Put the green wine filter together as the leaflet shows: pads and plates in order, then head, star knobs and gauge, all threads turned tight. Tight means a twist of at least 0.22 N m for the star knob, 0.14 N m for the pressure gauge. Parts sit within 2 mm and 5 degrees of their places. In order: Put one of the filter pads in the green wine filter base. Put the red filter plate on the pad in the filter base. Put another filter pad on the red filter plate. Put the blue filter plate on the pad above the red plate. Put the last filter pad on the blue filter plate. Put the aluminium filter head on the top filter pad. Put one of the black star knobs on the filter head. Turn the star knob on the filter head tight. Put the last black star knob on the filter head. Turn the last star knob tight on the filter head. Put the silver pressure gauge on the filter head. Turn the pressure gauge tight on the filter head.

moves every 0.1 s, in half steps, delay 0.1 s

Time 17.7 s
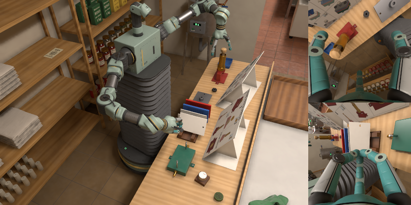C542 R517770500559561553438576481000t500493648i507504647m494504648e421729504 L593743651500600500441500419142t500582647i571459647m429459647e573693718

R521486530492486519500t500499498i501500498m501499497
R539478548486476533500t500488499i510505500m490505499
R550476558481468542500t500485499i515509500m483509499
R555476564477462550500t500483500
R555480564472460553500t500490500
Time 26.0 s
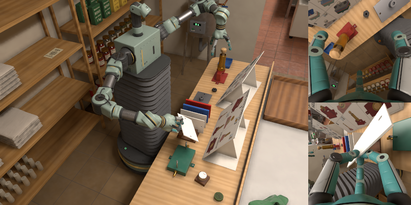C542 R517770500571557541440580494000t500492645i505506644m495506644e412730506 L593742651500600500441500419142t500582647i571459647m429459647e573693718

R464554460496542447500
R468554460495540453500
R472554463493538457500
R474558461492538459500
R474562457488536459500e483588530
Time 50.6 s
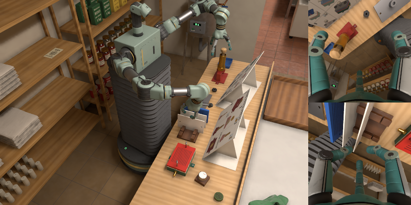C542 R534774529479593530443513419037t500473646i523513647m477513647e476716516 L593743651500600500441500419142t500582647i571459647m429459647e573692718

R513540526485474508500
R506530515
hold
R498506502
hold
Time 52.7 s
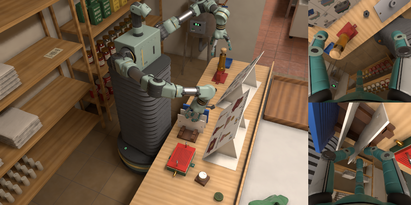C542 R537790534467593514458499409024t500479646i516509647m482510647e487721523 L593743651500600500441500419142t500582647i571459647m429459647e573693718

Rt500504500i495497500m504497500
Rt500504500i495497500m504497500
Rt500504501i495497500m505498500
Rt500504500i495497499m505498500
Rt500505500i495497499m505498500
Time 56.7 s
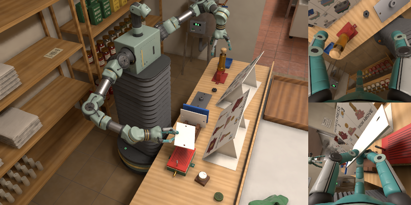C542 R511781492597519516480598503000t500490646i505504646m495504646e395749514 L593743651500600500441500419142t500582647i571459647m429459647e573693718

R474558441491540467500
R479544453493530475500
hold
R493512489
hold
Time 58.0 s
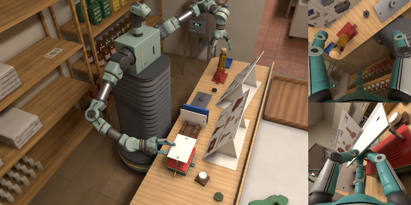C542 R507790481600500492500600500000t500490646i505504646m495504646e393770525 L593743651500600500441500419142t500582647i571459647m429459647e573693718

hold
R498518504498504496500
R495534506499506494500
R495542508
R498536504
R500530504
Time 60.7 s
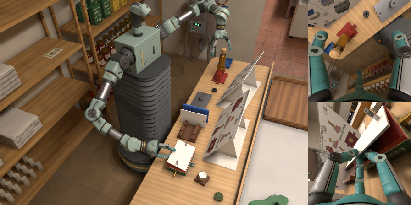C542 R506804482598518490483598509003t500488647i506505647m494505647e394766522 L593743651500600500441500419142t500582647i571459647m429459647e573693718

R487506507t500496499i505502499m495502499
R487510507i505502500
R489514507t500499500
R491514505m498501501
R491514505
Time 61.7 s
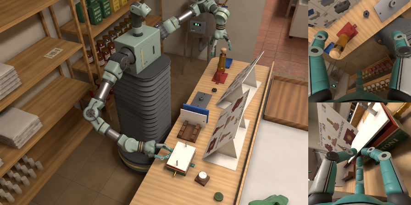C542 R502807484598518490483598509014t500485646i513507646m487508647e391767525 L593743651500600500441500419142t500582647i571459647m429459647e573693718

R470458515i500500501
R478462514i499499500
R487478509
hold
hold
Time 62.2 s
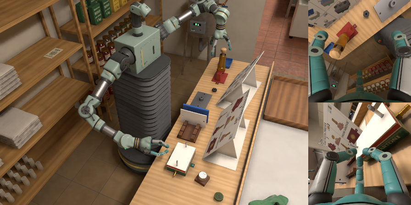C542 R497801486598518490482598509015t500485646i513508647m487508647e384762526 L593742651500600500441500419142t500582647i571459647m429459647e573692718

hold
hold
R500476504t500491500i508504500m492504500
R503450510502498502500t500484500i514508500m485508500
R513424528503492508500i513507500
R525418545506484515500
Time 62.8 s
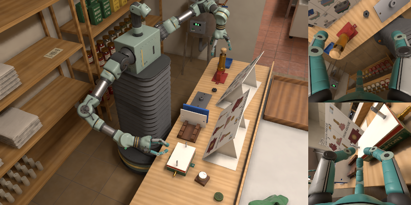C542 R497797486598518490483598509028t500477646i519511647m481511647e383760525 L593743651500600500441500419142t500582647i571459647m429459647e573693718

R532428556508478519500
R532446558508476523500
R530462558508476523500
R530468556507476525500
R532472556507474525500
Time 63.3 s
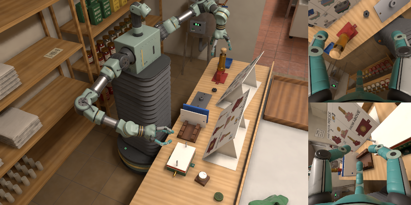C542 R503784496595531505469595510047t500469646i527516647m473516647e386741517 L593743651500600500441500419142t500582647i571459647m429459647e573692718

R534474556505472527500
R538478556505468531500
R546478561504462537500
R553476566501456542500e598518466
R559476569499452546500e625514463
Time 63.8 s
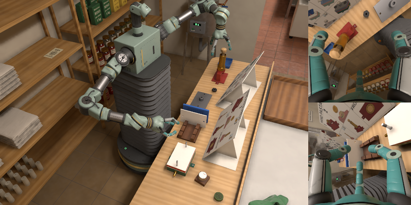C542 R511780509584547526450586506047t500469646i527516647m472516647e395737512 L593742651500600500441500419142t500582647i571459647m429459647e573692718

R563476571495448548500
R563478571491446547500
R563480571489446545500
R563482571485446545500
R565484573483444544500
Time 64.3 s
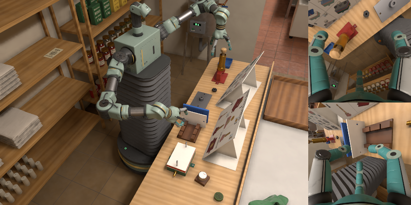C542 R523776523552570549428566481047t500469646i527516647m472516647e423738505 L593743651500600500441500419142t500582647i571459647m429459647e573692718

R565486573479444542500
R562490575475444542500
R560492577472444537500
R558494579468442537500
R556496580466442533500
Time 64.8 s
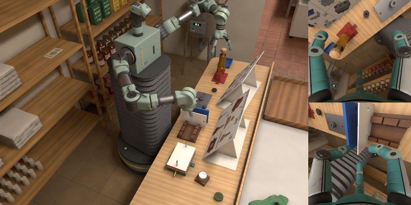C542 R535774538508587549426539444047t500469646i527516647m472516647e460727508 L593743651500600500441500419142t500582647i571459647m429459647e573692718

R554500580465444530500
R548510576465448524500
R541522567470454521500
R529534551476464516500
R518540536483476510500
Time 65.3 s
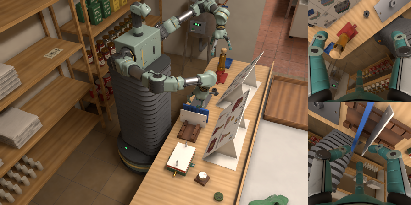C542 R545775552475594525449509414047t500469646i527516647m472516647e490715527 L593743651500600500441500419142t500582647i571459647m429459647e573692718

R508532519
R501520508496494502500
R498506502
hold
hold
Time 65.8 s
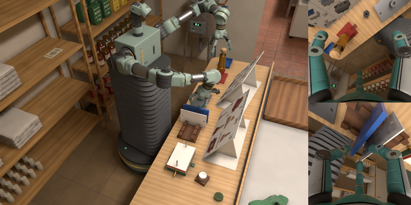C542 R548780557468594514458500409047t500469646i527516647m472516647e498715534 L593743651500600500441500419142t500582647i571459647m429459647e573692718

hold
hold
R496500498
hold
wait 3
R496518500t500504500i496497500m505497500
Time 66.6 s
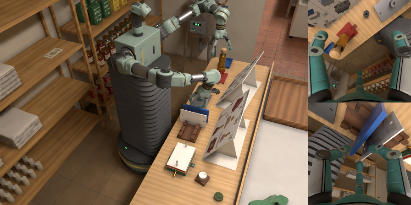C542 R547780556468594514459500409047t500469646i527516647m472516647e498715534 L593743651500600500441500419142t500582647i571459647m429459647e573692718

R494536499
R494554499t500504500i496497500
R494558499t500504500i495498500m505497500
R496552500t500504500i495498500m505497500
R496540500t500504500i495498500
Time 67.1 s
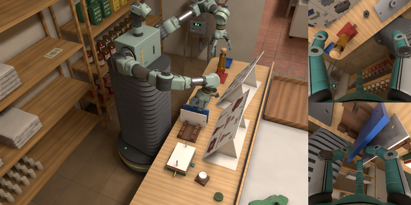C542 R547788556468594514459500409034t500474646i522512647m478513647e498720533 L593743651500600500441500419142t500582647i571459647m429459647e573692718

R496526500t500504500i495497500m505497500
Rt500504500i496497500m505497500
Rt500504501i495497500m505497500
R498502502t500504501i495497500m505497500
Rt500505500i495497500m505497500
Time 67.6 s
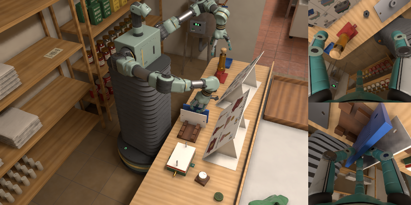C542 R547792556468594514459500409020t500480647i515509647m485509647e498723533 L593743651500600500441500419142t500582647i571459647m429459647e573692718

Rt500506500i495497500m505497500
Rt500501499i495497499m501499499
Ri494496499
Ri494495499
Ri494496499
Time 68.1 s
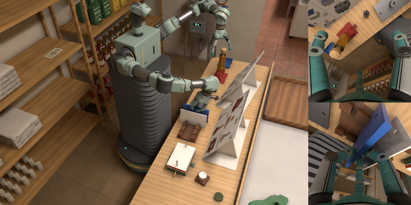C542 R547792556468594514459500409014t500481647i510507648m488507647e498723533 L593743651500600500441500419142t500582647i571459647m429459647e573692718

Rt500502499i497497498m501499499
Rt500513494i485490489m514492492
R498492500t500523488i474484478m525485482
R498478500t500530482i469480470m530482474
R498454500i471480472m526483477
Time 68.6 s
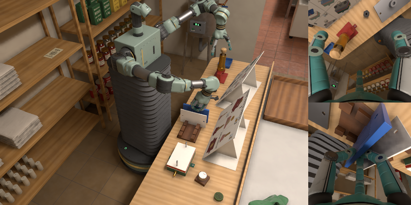C542 R547792556468594514459500409005t500483646i504505645m493505644e498723533 L593743651500600500441500419142t500582647i571459647m429459647e573692718

R496426500m527483476
R496400498500500498500
R494380495502502498500
R491380487507508495500
R485394474515516492500
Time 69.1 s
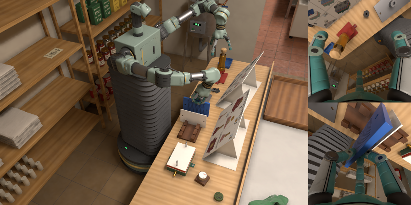C542 R547775556469594515458501409005t500483646i504505645m494505644e497713533 L593743651500600500441500419142t500582647i571459647m429459647e573692718

R475424455524526486500
R464458440532536481500
R458486427537544476500
R452504420539548470500i473480473
R448512418540550466500
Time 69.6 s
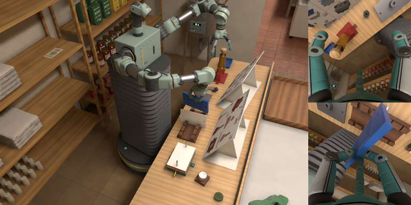C542 R542763546486592537441522422005t500483646i504505645m494505644e483709521 L593743651500600500441500419142t500582647i571459647m429459647e573692718

R446514420538550464500e344592421
R444518422534550461500
R442520425531550459500i471480472
R442524425529550457500
R441526429525550454500
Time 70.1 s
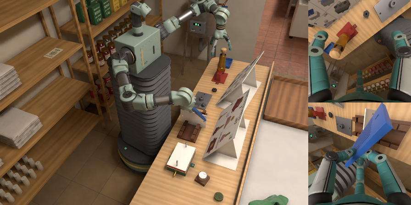C542 R532766531525579556430555455005t500484646i504505645m494505644e451727506 L593743651500600500441500419142t500582647i571459647m429459647e573692718

R443530430523550452500
R445532432519550452500
R445534432516550449500
R447536432512550449500
R449540430508550449500
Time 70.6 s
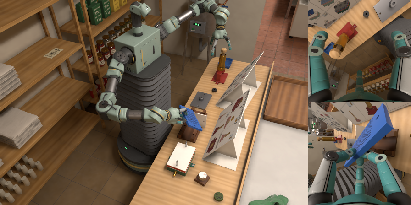C542 R522773515571552548446583490005t500484646i504505645m494505644e413742507 L593743651500600500441500419142t500582647i571459647m429459647e573692718

R452542426503550450500
R454546423499550452500e412534537
R455550417497550453500e432540535
R457556411495550455500e450560539
R458560403491550455500e467594549
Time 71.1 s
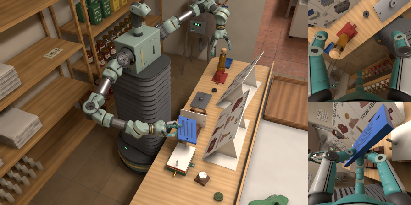C542 R514780501594526523473596503005t500484646i504506645m494505644e397747513 L593743651500600500441500419142t500582647i571459647m429459647e573693718

R460560403488546459500e482618558
R463556412490540465500
R469544430493530473500
R480526460496518483500
R492512483
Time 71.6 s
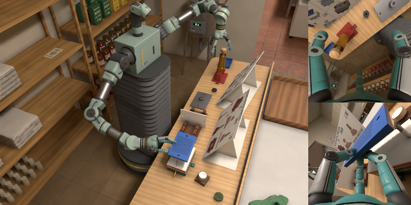C542 R507790481600502493499600501005t500484646i504506645m494505644e393769524 L593743651500600500441500419142t500582647i571459647m429459647e573693718

hold
R500502502498502498500
hold
hold
hold
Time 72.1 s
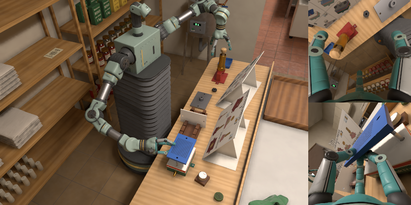C542 R506791481600500491500600500005t500484646i504506645m494505644e393771525 L593743651500600500441500419142t500582647i571459647m429459647e573693718

hold
hold
R500498502
R500498504
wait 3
R498514504492500495500
R497528506487500491500
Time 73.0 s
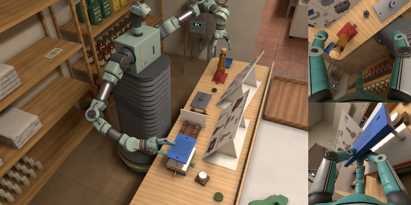C542 R507791481600500491500600500005t500484646i504506645m494505644e393771525 L593743651500600500441500419142t500582647i571459647m429459647e573692718

R499538506
R500534504493500493500
R500530502
R500526502
R500520502
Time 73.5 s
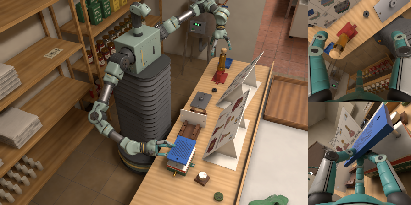C542 R507797481600495492504600494005t500484646i504506645m494505644e396778529 L593743651500600500441500419142t500582647i571459647m429459647e573693718

hold
hold
hold
hold
R498506502501500506500
R498512504505500511500
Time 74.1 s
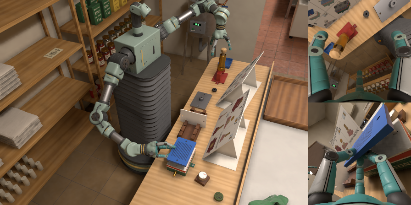C542 R507799481600495492504600494005t500484646i504506645m494505644e398779529 L593743651500600500441500419142t500582647i571459647m429459647e573693718

R498518504506500515500
R498518504506500515500
R498512502505500511500
hold
hold
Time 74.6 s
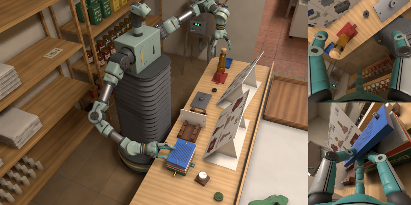C542 R507803482600505492495600498005t500484646i504506645m494505644e396776528 L593743651500600500441500419142t500582647i571459647m429459647e573693718

hold
R496500502t500521488i477484480m521486483
R494500503t500508496i491494494m508495495
R489500505t500499500i501500500m499500500
R487500507t500498500i502501500m498501500
R485502506500500502500t500497500i502501500m498501500
R485506506i502501499m498501499
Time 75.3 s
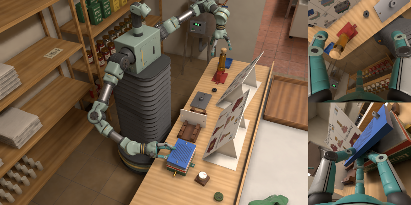C542 R506803482600505492495600498010t500481647i506507646m492506645e395775527 L593743651500600500441500419142t500582647i571459647m429459647e573693718

R487510507
R489514505t500500499m499501500
R491514505t500503500
R491512505t500503500
R491510507
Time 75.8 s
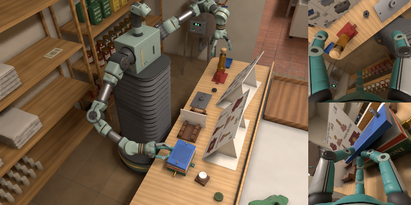C542 R503804483599506492494600498013t500480646i508508645m490508644e394775528 L593743651500600500441500419142t500582647i571459647m429459647e573693718

R487506507
R481500510
R475490511i500503500
R470470513m499500500
R470460515t500499500i507502501m496501501
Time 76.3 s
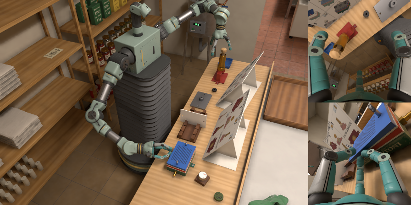C542 R501805484599506492494600498012t500482646i508508645m490508644e391775530 L593743651500600500441500419142t500582647i571459647m429459647e573693718

R477462512m495501502
Ri507501501m495501502
hold
Rm498501501
hold
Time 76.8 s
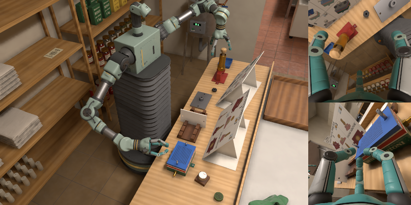C542 R497799486599506492494600498020t500481646i515510646m485509646e386771530 L593742651500600500441500419142t500582647i571459647m429459647e573693718

hold
R501476506t500492500i507503500m493504500
R505450511502498504500
R513424528505494513500
R522416543510488523500
R527430551511486527500
